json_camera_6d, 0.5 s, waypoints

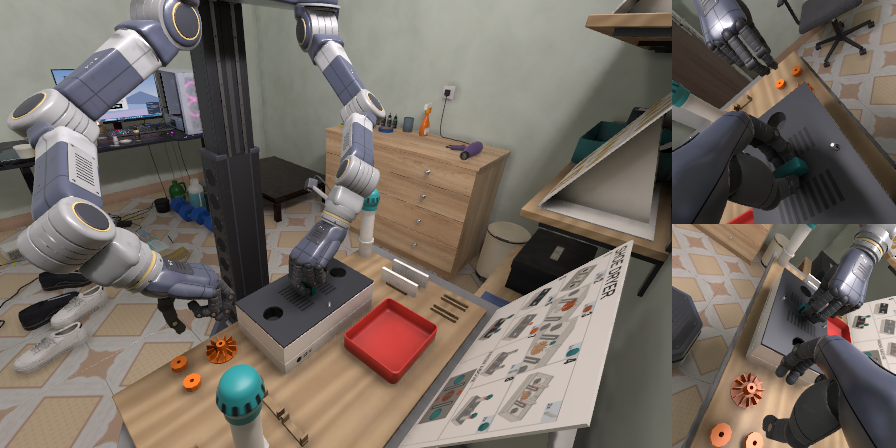R -230 158 540, -3 87 48, 80 -26 53, 44, tips 15 17 124, 24 76 125, 6 76 125, -10 40 66, -21 39 60. L -55 123 655, -3 88 48, 68 -33 65, 9, tips 15 -35 124, 24 -59 125, 6 -59 125, -10 -41 59, -20 -38 54. Base. Camera 529, 4 -88 -48
{"right": {"position": [-0.230, 0.158, 0.540], "rotation": [-0.595, -0.405, 0.694, 0.803, -0.265, 0.534], "gripper": 0.044, "thumb": [0.015, 0.017, 0.124], "index": [0.024, 0.076, 0.125], "middle": [0.006, 0.076, 0.125], "ring": [-0.010, 0.040, 0.066], "little": [-0.021, 0.039, 0.060]}, "left": {"position": [-0.055, 0.123, 0.655], "rotation": [-0.728, -0.352, 0.588, 0.685, -0.330, 0.650], "gripper": 0.009, "thumb": [0.015, -0.035, 0.124], "index": [0.024, -0.059, 0.125], "middle": [0.006, -0.059, 0.125], "ring": [-0.010, -0.041, 0.059], "little": [-0.020, -0.038, 0.054]}, "base": [0.000, 0.000, 0.000]}

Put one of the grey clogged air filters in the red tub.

{"right": {"position": [-0.230, 0.158, 0.540], "rotation": [-0.595, -0.406, 0.694, 0.803, -0.265, 0.534], "gripper": 0.031, "thumb": [0.015, 0.023, 0.124], "index": [0.024, 0.070, 0.125], "middle": [0.006, 0.070, 0.125], "ring": [-0.010, 0.040, 0.066], "little": [-0.021, 0.039, 0.060]}, "left": {"position": [-0.050, 0.094, 0.640], "rotation": [-0.728, -0.352, 0.588, 0.685, -0.330, 0.650], "gripper": 0.000, "thumb": [0.017, -0.054, 0.118], "index": [0.022, -0.050, 0.122], "middle": [0.006, -0.049, 0.121], "ring": [-0.010, -0.041, 0.058], "little": [-0.020, -0.038, 0.054]}, "base": [0.000, 0.000, 0.000]}
